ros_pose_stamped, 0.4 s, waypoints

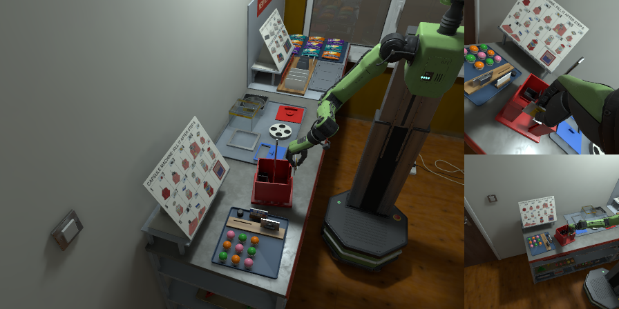R 451 -440 208, 2 2 -100, 21 -98 -1, 4, tips 15 37 124, 23 56 126, 5 56 125, -10 43 56. Base. Camera 1511 -302 1210, -68 -28 -67, -36 93 -2
pose: {position: {x: 0.4512, y: -0.4395, z: 0.2082}, orientation: {x: -0.994, y: -0.107, z: -0.010, w: 0.007}}
gripper: {position: 0.0042}
thumb: {thumb_x: 0.0147, thumb_y: 0.0366, thumb_z: 0.1239}
index: {index_x: 0.0228, index_y: 0.0556, index_z: 0.1259}
middle: {middle_x: 0.0049, middle_y: 0.0560, middle_z: 0.1250}
ring: {ring_x: -0.0100, ring_y: 0.0429, ring_z: 0.0558}
base: {forward: 0.0000, left: 0.0000, turn_left: 0.000}

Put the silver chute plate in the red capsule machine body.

pose: {position: {x: 0.4522, y: -0.4435, z: 0.2036}, orientation: {x: -0.994, y: -0.107, z: -0.010, w: 0.007}}
gripper: {position: 0.0000}
thumb: {thumb_x: 0.0184, thumb_y: 0.0639, thumb_z: 0.1121}
index: {index_x: 0.0199, index_y: 0.0396, index_z: 0.1190}
middle: {middle_x: 0.0052, middle_y: 0.0433, middle_z: 0.1183}
ring: {ring_x: -0.0099, ring_y: 0.0420, ring_z: 0.0564}
